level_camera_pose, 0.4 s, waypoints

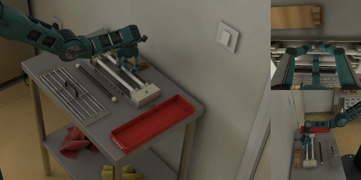R 5 1192 1420, -2 100 3, 16 3 -99, 24, tips 0 -22 153, 19 11 153, -15 9 158. Base. Camera 1228, 2 68 73, 100 -4 0
R501798605498600503516503401024t500500500i500500500m500500500 B500500500

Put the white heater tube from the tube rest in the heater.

R501798605498600503516503401027t500497500i501500500m499500500
